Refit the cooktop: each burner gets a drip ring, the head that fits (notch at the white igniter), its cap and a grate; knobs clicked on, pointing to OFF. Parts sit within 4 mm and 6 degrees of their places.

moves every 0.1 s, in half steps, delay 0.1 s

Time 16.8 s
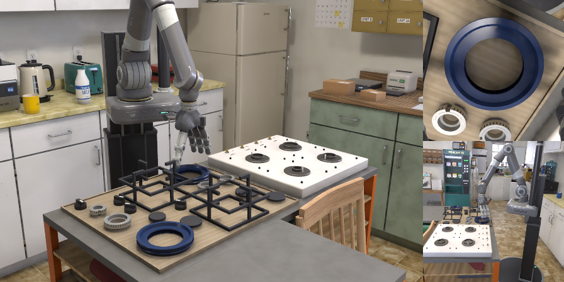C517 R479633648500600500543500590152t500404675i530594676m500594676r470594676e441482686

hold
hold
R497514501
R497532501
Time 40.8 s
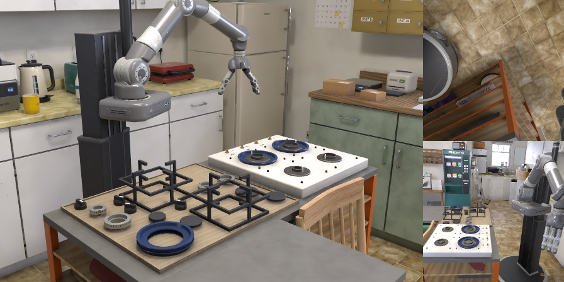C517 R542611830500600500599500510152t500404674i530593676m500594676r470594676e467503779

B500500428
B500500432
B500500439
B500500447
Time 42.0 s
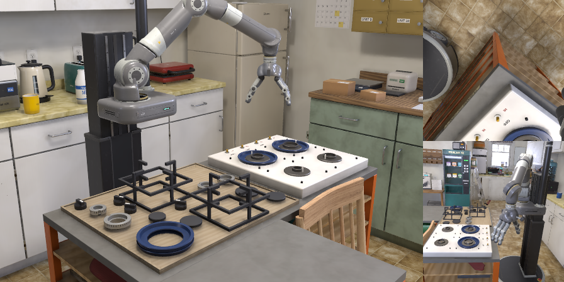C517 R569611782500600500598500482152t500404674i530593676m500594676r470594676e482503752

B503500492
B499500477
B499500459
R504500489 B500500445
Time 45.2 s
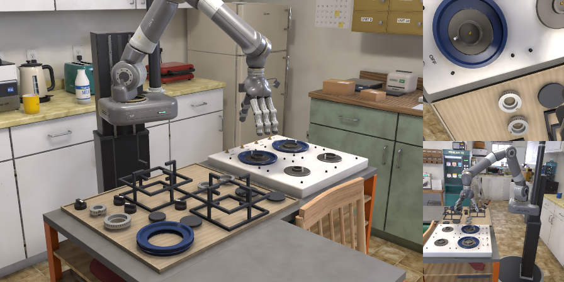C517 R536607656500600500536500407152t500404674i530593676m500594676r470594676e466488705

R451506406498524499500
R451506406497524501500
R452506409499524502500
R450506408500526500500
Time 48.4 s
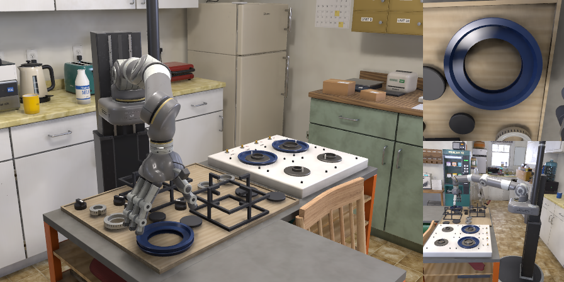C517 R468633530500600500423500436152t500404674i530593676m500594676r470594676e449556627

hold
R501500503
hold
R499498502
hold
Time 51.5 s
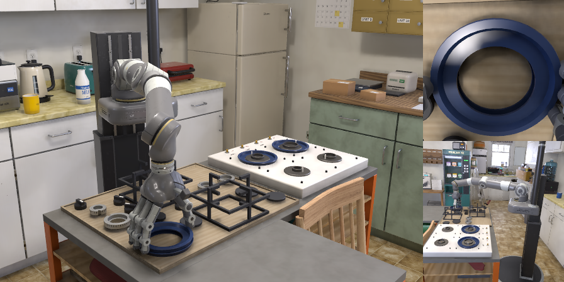C517 R469646531500600500423500436148t500416677i530582680m500587678r470582679e449562626

R500492500500500500500
R499480502
R499464502
R503450502
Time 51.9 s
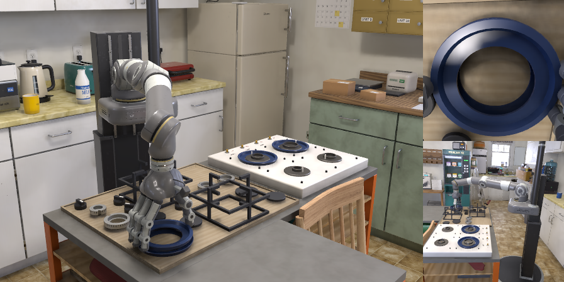C517 R469643531500600500423500436148t500416677i530581680m500587678r470582679e450559627

R506434506
R510422511
R522414525
R535416539
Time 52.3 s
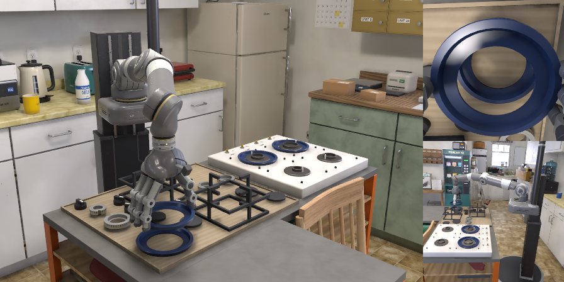C517 R471627533500600500423500436148t500416677i530581680m500587678r470582679e453547630

R551432556502502501500
R563454567e556432559
R568476573e558442562
R570490574500502500500
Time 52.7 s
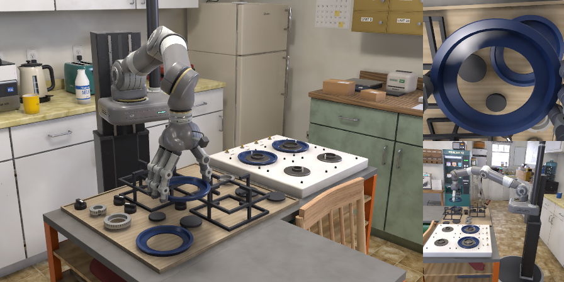C517 R486616549501600500423500437148t500416677i530581680m500587678r470582679e464531642

R571498577
R571498577502502501500
R575498577
R574498576
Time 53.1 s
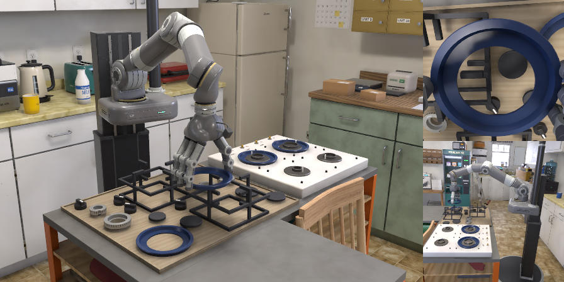C517 R500615564500600500422500438148t500416677i530581680m500587678r470582679e474522656

R573498578500502500500
R571498577
R571498577
R571498577502502501500
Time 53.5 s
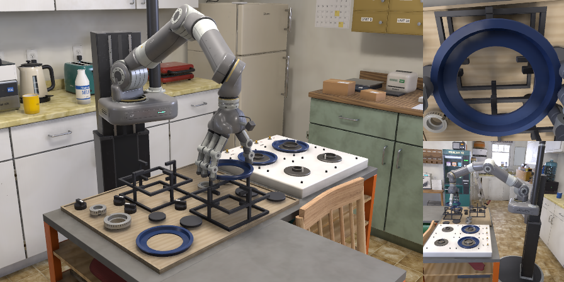C517 R516615580500600500421500439148t500416677i530581680m500587678r470582679e481516668

R572498575
R572498575
R571498577t500521504i500492502m500483505r500490503e528500551
R571498577500502500500
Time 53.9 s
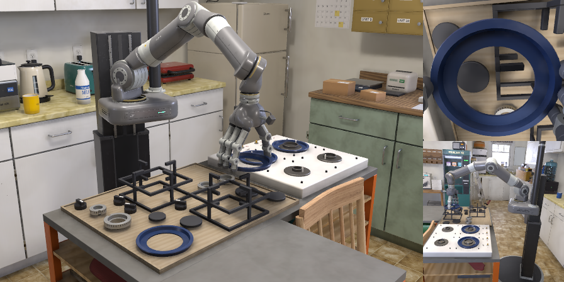C517 R534615599500600500420500440148t500416677i530581680m500587678r470582679e487515679

R573498578
R574498576
R572498575
R572498575503502499500
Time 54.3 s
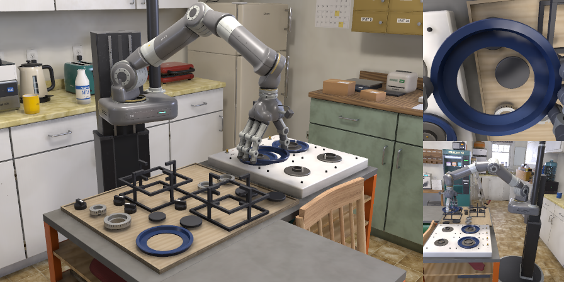C517 R548615614500600500420500440148t500416677i530581680m500587678r470582680e492516689

R571498577
R571500577500502500500
R571504577
R570512574
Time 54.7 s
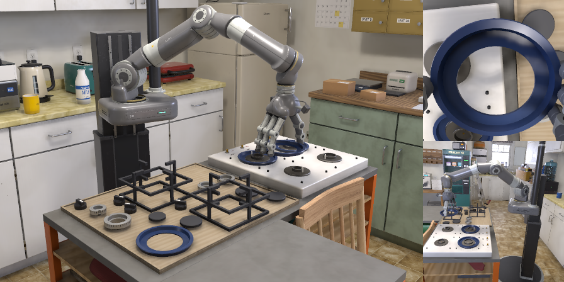C517 R566615633500600500419500442148t500416677i530581680m500587678r470582680e496519697

R564530565
R555546556501502498500
R537556540
R519556523
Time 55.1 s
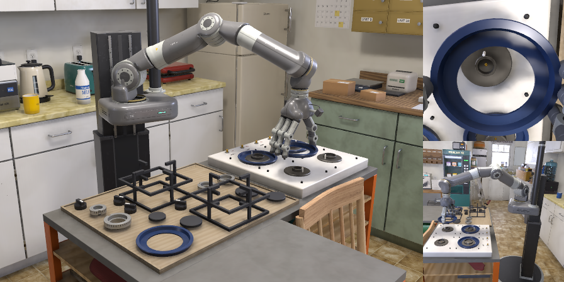C517 R576624643500600500418500443148t500416677i530581680m500587678r470582680e502527701

R508546510
R503532502
R500516500
hold
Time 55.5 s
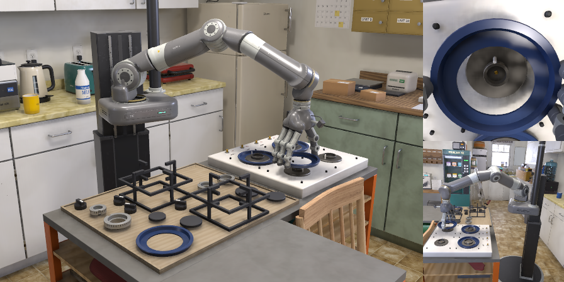C517 R578632644500600500418500443148t500416677i530581680m500587678r470582680e504531702

hold
R498498499
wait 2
R499498497
hold
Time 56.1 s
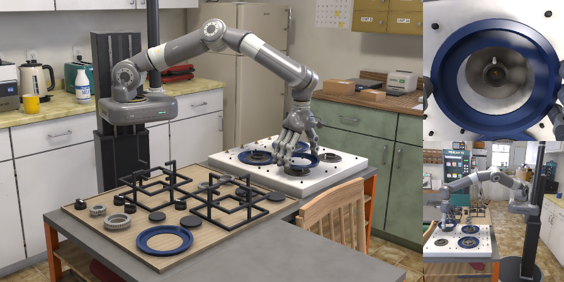C517 R578632644500600500418500443148t500416677i530581680m500587678r470582680e504531701

hold
hold
R500516500
R500532500
R498536499
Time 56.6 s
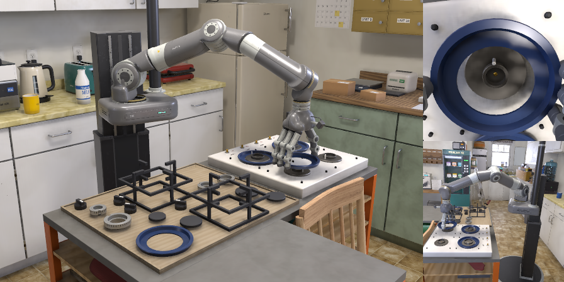C517 R578634644500600501418500443148t500416677i530581680m500587678r470582680e504533701

R497530501t500520504m500482505r500489503
R497520501
R500510500
R500506500
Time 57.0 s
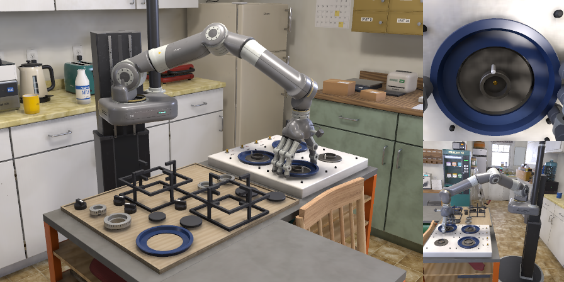C517 R577640644500600500418500443148t500416677i530581680m500587678r470582680e505535701

R500504500
R500504500
R500504500
hold
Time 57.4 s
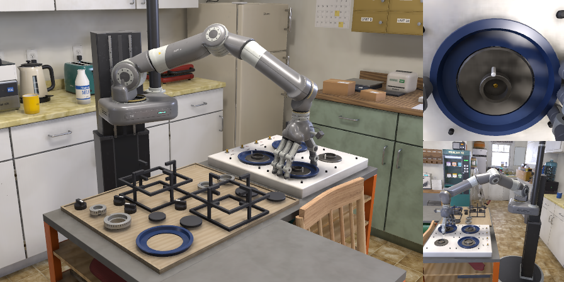C517 R578641644500600500418500443148t500416677i530581680m500586678r470582680e505535701

hold
Rt500515504i500494502m500487504r500493502
Rt500505502i500498501m500496502r500498501
R500500500t500499500i500501500m500501500r500501500
Rt500498500i500502500m500502500r500502500
R498500499t500497500i500504500m500503499r500503500
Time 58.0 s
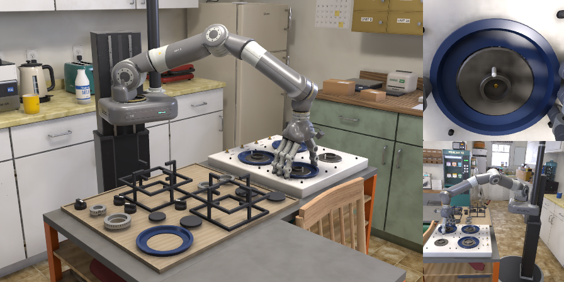C517 R578641644500600500418500443151t500414677i530582680m500588678r470583680e505536701

Rt500497501i500505500m500504499r500504500
Rt500493498i500510496m500505498r500510496
Rt500494498i500511495r500512495
Rt500495498i500511495r500509496
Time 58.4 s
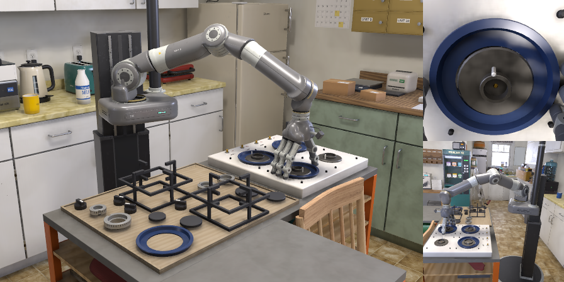C517 R577642644500600500418500443152t500407676i530592677m500593677r470592677e505535701

Rt500497498i500503498r500502499
R500496500i500499501
R500482500i500498501r500498501
R498462499499500502500
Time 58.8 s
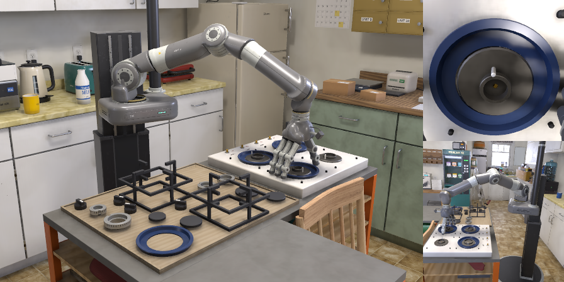C517 R577640644500600500418500443152t500405674i530595676m500594676r470595676e505535701

R489438491499504502500
R478424478500508500500e484462504
R460428458500512500500
R446440442502514501500
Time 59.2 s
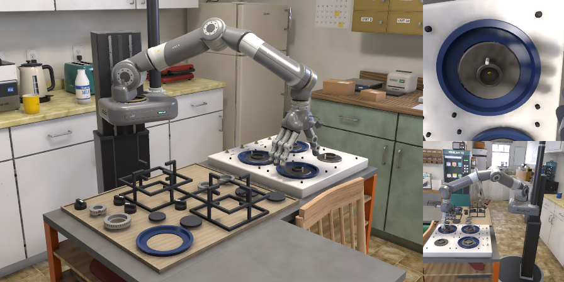C517 R574627641500600500416500446152t500404674i530594676m500594676r470594676e501527701

R436456432502514501500
R430468426500514500500
R428478425499514502500
R428482425499514502500
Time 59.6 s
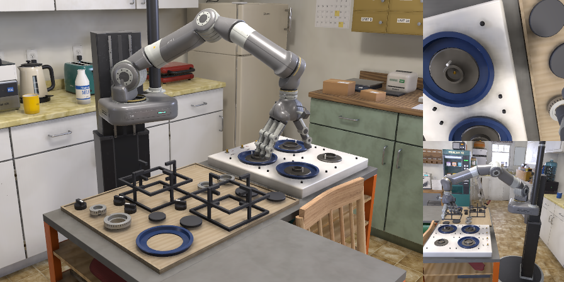C517 R560618626500600500410500456152t500404674i530594676m500594676r470594676e496519695

R427488422500514500500
R427492422502514501500
R426496424502514501500
R428496425499514502500
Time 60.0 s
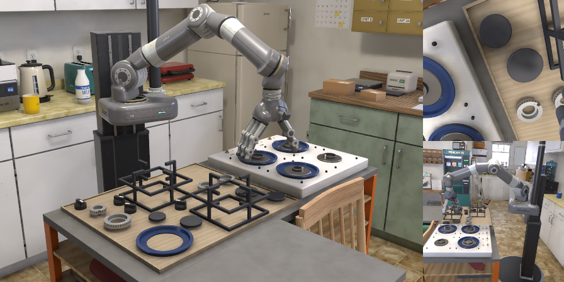C517 R544616609500600501406500466152t500404674i530594676m500594676r470594676e491517686

R426496424499514502500
R427496422500514500500
R427498422500514500500
R427498422498512499500
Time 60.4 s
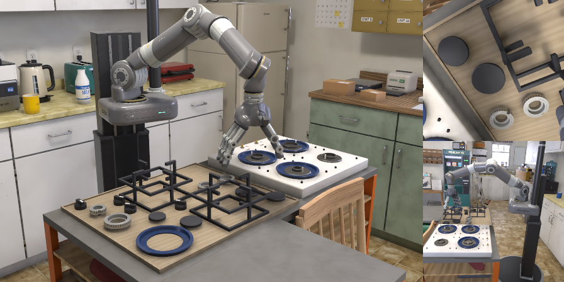C517 R527615592500600501403500476152t500404674i530594676m500594676r470594676e487518676

R426496424498512499500
R426496424500514500500
R427498422500514500500e479524448
R427498422499514502500
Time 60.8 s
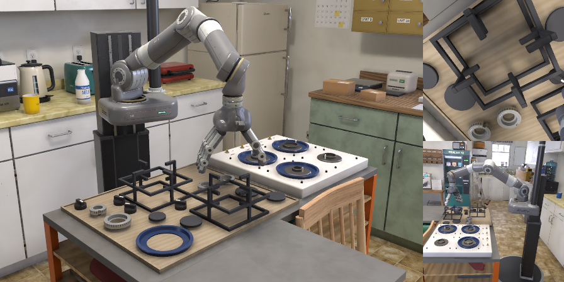C517 R511614575500600501401500486152t500404674i530594676m500594676r470594676e482521664

R428498425499514502500
R426500424498514499500
R427504422498514499500
R427508422500514500500
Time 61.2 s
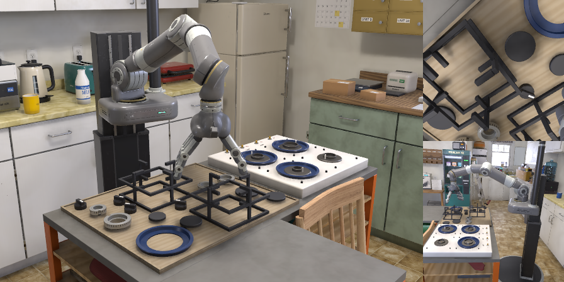C517 R495614558499600500400499497152t500404674i530594676m500594676r470594676e474528651

R428514425500514500500
R428524425498514499500
R433536428498514499500
R439548434498514499500
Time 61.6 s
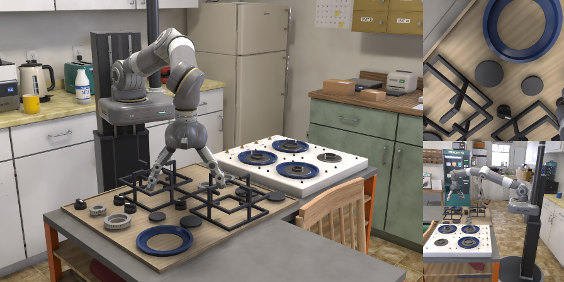C517 R479618542499600501400499508152t500404674i530594676m500594676r470594676e462541636

R450562447498512499500
R464570463498510499500
R481562477498508499500
R494546490
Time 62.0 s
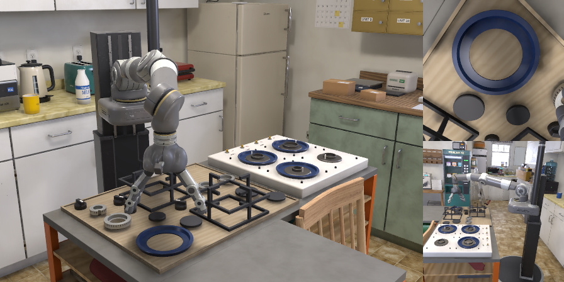C517 R469632532499600501401499516152t500404674i530594676m500594676r470594676e452557628

R499524497498502499500
hold
hold
hold
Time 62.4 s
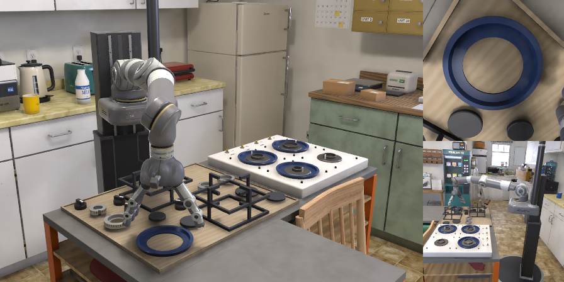C517 R468637531500600500402500518152t500404674i530594676m500594676r470594676e452558627

hold
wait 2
R502500501
hold
hold
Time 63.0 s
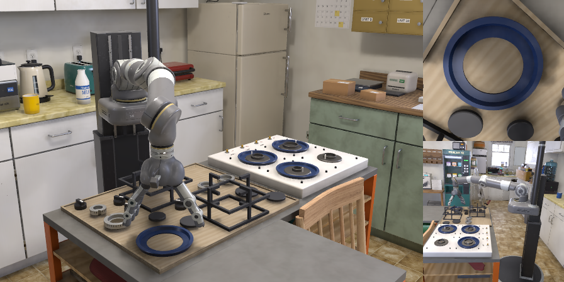C517 R469637531500600500402500518152t500404674i530594676m500594676r470594676e452558628

hold
R498514499
R498532499
R498548496
